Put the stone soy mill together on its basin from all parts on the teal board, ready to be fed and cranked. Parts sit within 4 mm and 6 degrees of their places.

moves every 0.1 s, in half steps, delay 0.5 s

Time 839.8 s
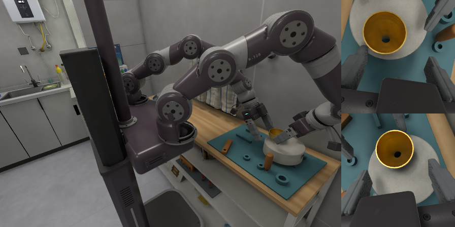C527 R605603378482583553595500532091e566507353 L591607391533582454418500442091e520515429

R496500498499502498500
hold
R498498501
L498498501
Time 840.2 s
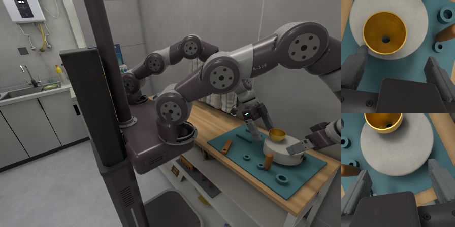C527 R610606365485582556597500526091e568513345 L591607391533582454418500442091e520515429

L502498506
L503496510
L507496515
L512496516499498498500
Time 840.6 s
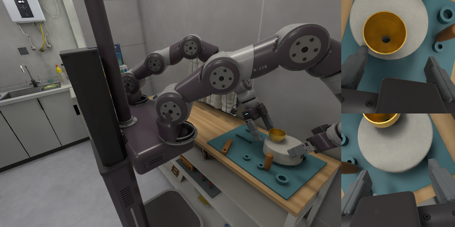C527 R610607364486582556597500524091e568513345 L591607391533582454418500443091e520515429

L512496516
L509496513
hold
hold
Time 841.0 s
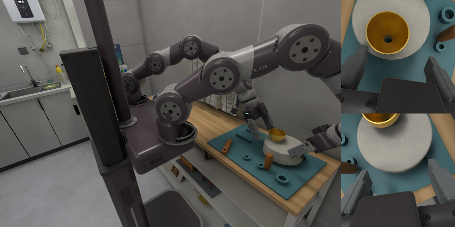C527 R610607364486582556597500524091e568513345 L592607392533582454418500443091e520516430

hold
hold
hold
R498502501 L497500500
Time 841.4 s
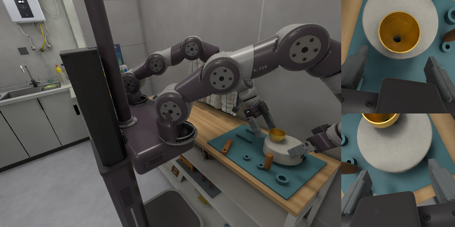C527 R610607364486582556597500524091e568513345 L594607395533582453419500442091e521517431

R498508501 L497506500
R498514501 L497514500
R498528501 L499528498500502500500
R498540504499500498500 L499540498
R498550504 L499548498500500500500
R495548504 L499550498
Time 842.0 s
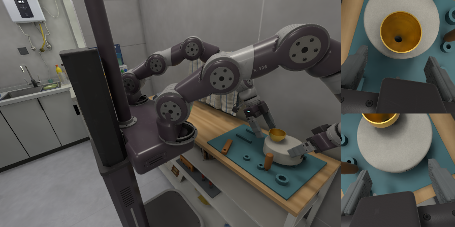C527 R610607364486582556597500524091e568513345 L595607395533582454419500442091e521517431

R495538504 L499538498
R495522507500500500500 L502522496
R492512512501500502500 L501508492
R489504515504500502500 L502500487499500498500
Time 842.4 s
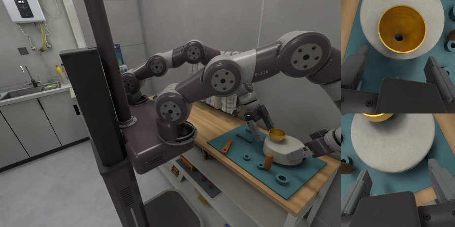C527 R610613365486582555597500525091e570518344 L595612395533582453418500443091e523521431

R487504519 L504496483496500498500
R484506524504500505497 L505494478
R481506527505500506507 L506492476495502497500
R481506530 L508492475
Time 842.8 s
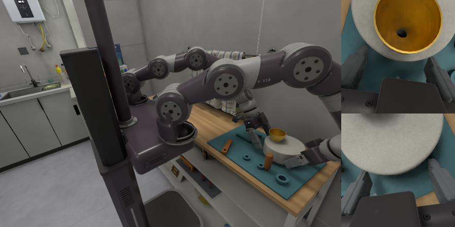C527 R610622366486582555597500525091e572524345 L596621394533582453418500442091e525529430

hold
hold
hold
hold
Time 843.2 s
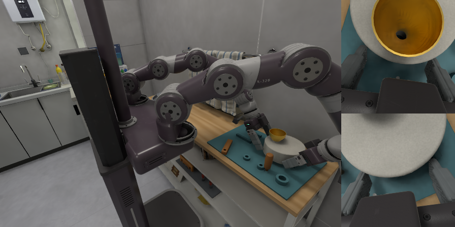C527 R609622366486582556597500524093e572524345 L596621394534582454419500441094e525529430

R481502530 L508488475
R479496531 L508482475
R475480535508498506500 L503466479495504494507
R469462540 L498444486
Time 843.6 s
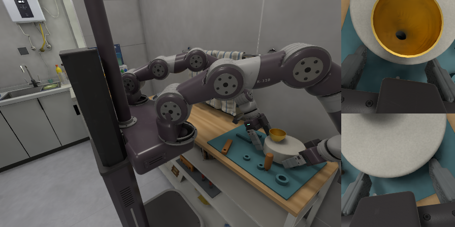C527 R609622366487582556597500524093e572523345 L596621394534582454419500441094e525528430

R459440548511498504500 L490422495491504489500
R449430557511496504500 L478414505
R436430570 L465416517
R426432579 L454422529490504495504
R418440589510494505500 L444434540
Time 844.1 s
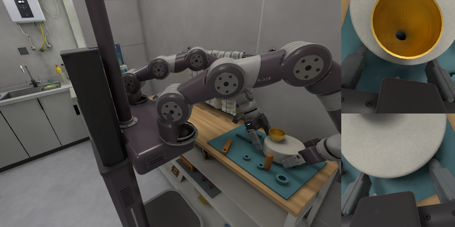C527 R609621367486582555597501524094e571522345 L595621394533583455420499440094e524527430

R412446594 L438442545490502495500
R407456598511492504500 L435452550
R407462601 L432460553
R406468602510492505500 L432468556493502495500
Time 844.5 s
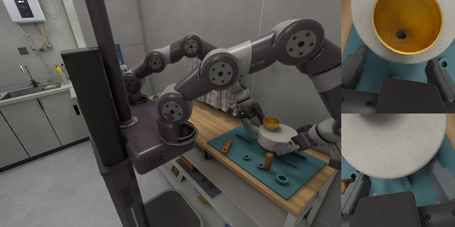C527 R603609373487582556597500523094e566509349 L589608400535582455420501440094e519512434

R407472604e470466554 L432474559e480486520
R407476604 L431480561
R407480604510494505500 L431482561
R410484604510492505500 L430488563
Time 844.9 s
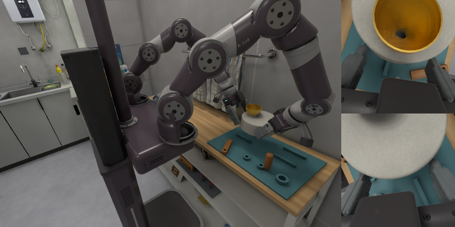C527 R589600388487582556597500524094e556495358 L575598415535581454421500439094e509498442

R411484605 L430490563495502494500
R412486607 L430494563495502497506
R414488605510494502500 L431496564
R417488609 L431498564
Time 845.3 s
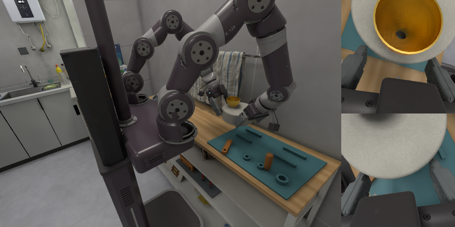C527 R573596405486582556597499525094e548487368 L559594431536581454421500438093e500489452

R417488609511492504500 L431500564
R421488610 L431502564
R422488612 L434504564493504495500
R425486615 L434504564
